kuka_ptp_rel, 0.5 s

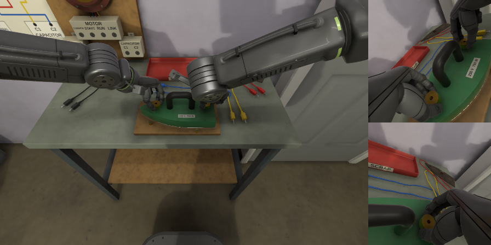R joints 119 21 -122 117 70 -77 138, 497 -65 70, 10 14 -98, 80 -60 -1, 19, tips 11 23 104, 21 54 105, 6 56 105, -8 34 50, -18 33 45. L joints 121 42 -128 116 80 -33 54, 496 87 70, -10 -13 -99, -87 49 2, 18, tips 16 -24 104, 21 -55 105, 4 -55 105, -8 -34 49, -18 -34 45. Torso joints 590. Base. Head 0 52. Camera 129 1 452, 61 0 -79, 0 -100 0

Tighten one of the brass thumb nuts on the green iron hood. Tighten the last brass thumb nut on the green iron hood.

R: PTP_REL {A1 6.28, A2 -8.85, A3 -7.20, A4 -5.05, A5 13.11, A6 3.03, A7 9.32}
R: GRIP(4.4)
R: SET_thumb({thumb_x 1.1, thumb_y 0.7, thumb_z -0.3})
R: SET_ring({ring_x 0.1, ring_y 0.4, ring_z -1.4})
R: SET_little({little_x -0.4, little_y 1.0, little_z -1.1})
L: PTP_REL {A1 -10.53, A2 3.23, A3 12.80, A4 -5.47, A5 13.13, A6 -7.81, A7 -27.82}
L: GRIP(2.9)
L: SET_thumb({thumb_x -3.2, thumb_y 0.3, thumb_z -0.4})
L: SET_ring({ring_x 0.0, ring_y -0.8, ring_z -1.0})
L: SET_little({little_x -0.3, little_y -0.7, little_z -1.0})
